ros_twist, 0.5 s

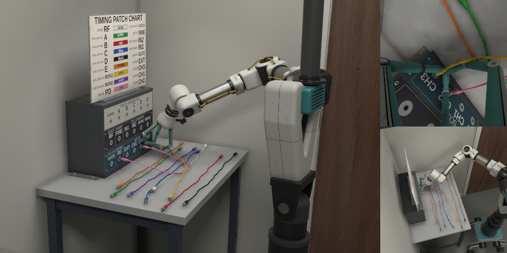R 757 -354 19, 52 -3 -85, -45 84 -30, 6, tips 0 -11 165, 6 7 165, -3 8 166. Base. Camera -415 1269 656, 50 -83 -26, -85 -52 2

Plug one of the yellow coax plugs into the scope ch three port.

twist: {linear: {x: 0.004, y: 0.001, z: 0.000}, angular: {x: 0.00, y: 0.00, z: 0.00}}
gripper: {position: 0.019}
thumb: {thumb_x: 0.000, thumb_y: -0.002, thumb_z: 0.002}
index: {index_x: 0.003, index_y: 0.002, index_z: 0.002}
middle: {middle_x: -0.002, middle_y: 0.003, middle_z: 0.002}
cmd_vel: {linear: {x: 0.000, y: 0.000}, angular: {z: 0.000}}
